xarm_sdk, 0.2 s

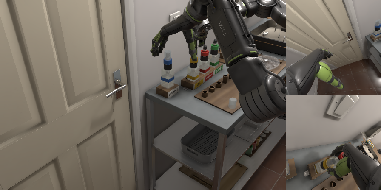R 612 -204 185, 1 -1 -100, 46 -89 1, 39, tips 15 20 124, 24 74 126, 7 75 125, -10 42 58, -22 41 52. L 462 339 442, 0 0 -100, -100 0 0, 96, tips 15 12 123, 21 -106 124, 4 -106 125, -13 -107 122, -28 -104 102. Base. Camera 117 1093 831, 45 -71 -54, -86 -51 -4
right.set_servo_cartesian([611.8, -203.9, 184.5, 179.3, -0.5, 27.7])
right.set_gripper_position(347)
right.move_thumb(14.5, 20.2, 124.3)
right.move_index(24.0, 74.0, 125.6)
right.move_middle(6.7, 74.7, 125.0)
right.move_ring(-9.8, 41.7, 57.8)
right.move_little(-21.8, 40.6, 52.4)
left.set_servo_cartesian([462.4, 339.2, 442.2, 179.8, -0.2, -89.9])
left.set_gripper_position(850)
left.move_thumb(15.0, 12.0, 123.1)
left.move_index(21.1, -105.6, 124.2)
left.move_middle(4.0, -106.2, 125.3)
left.move_ring(-12.5, -106.9, 121.5)
left.move_little(-28.1, -104.4, 102.2)
base.move(0.0, 0.0, 0.0)

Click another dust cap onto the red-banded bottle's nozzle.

right.set_servo_cartesian([611.5, -204.0, 186.1, 179.3, -0.5, 27.7])
right.set_gripper_position(373)
right.move_thumb(14.6, 17.9, 124.3)
right.move_index(24.0, 75.8, 125.6)
right.move_middle(6.7, 75.3, 124.9)
right.move_ring(-9.9, 40.5, 63.6)
right.move_little(-21.4, 39.4, 56.7)
left.set_servo_cartesian([462.0, 339.1, 442.3, 179.8, -0.2, -89.9])
